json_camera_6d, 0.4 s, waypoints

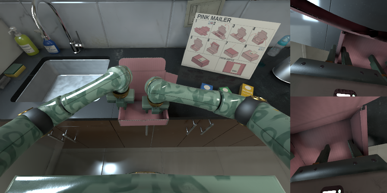R 43 72 601, 0 46 89, 100 0 0, 57. L -112 52 588, -11 57 81, 99 4 11, 18. Base. Head 0 54. Camera 1406, 0 -58 -81
{"right": {"position": [0.043, 0.072, 0.601], "rotation": [-0.001, -0.887, 0.461, 1.000, -0.001, -0.001], "gripper": 0.057}, "left": {"position": [-0.112, 0.052, 0.588], "rotation": [-0.031, -0.821, 0.570, 0.993, 0.037, 0.109], "gripper": 0.018}, "base": [0.000, 0.000, 0.000], "head": [0.000, 0.948]}

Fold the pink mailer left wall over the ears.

{"right": {"position": [0.043, 0.078, 0.608], "rotation": [-0.003, -0.884, 0.467, 1.000, -0.004, -0.002], "gripper": 0.058}, "left": {"position": [-0.114, 0.057, 0.595], "rotation": [-0.030, -0.816, 0.578, 1.000, -0.021, 0.022], "gripper": 0.005}, "base": [0.000, 0.000, 0.000], "head": [-0.001, 0.948]}
